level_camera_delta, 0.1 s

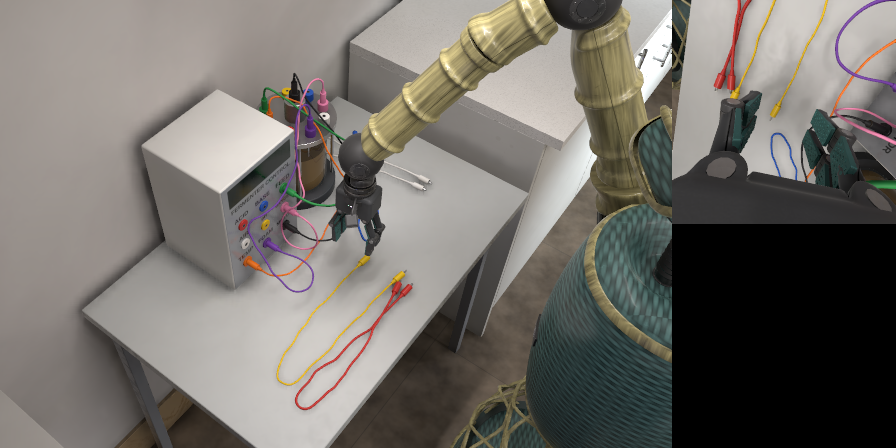R 65 1167 954, 0 100 -2, -87 1 49, 66. Base. Camera 1283, 1 76 65, 100 -2 0

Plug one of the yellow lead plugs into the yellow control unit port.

R502535496506520497500
